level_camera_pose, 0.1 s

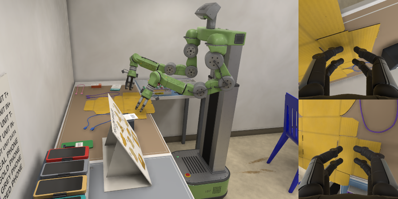R -155 593 1820, -19 90 -38, -30 32 90, 26, tips 18 -21 147, 18 21 147, -18 23 147, -18 -23 147. L -53 626 1469, -46 87 -18, -7 -23 -97, 24, tips 18 21 147, 18 -20 146, -18 -19 147, -18 19 146. Base. Camera 1464, 1 35 93, 100 -3 0
R461648705481590462470532590026t500500500i500500500m500500500r500500500 L487657617454587482493477403024t500500500i500500500m500500500r500500500 B500500500

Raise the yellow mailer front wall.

R460645704489585449465545582025m500499500 L490656621448583478484465408023t500499500i500501500r500501501
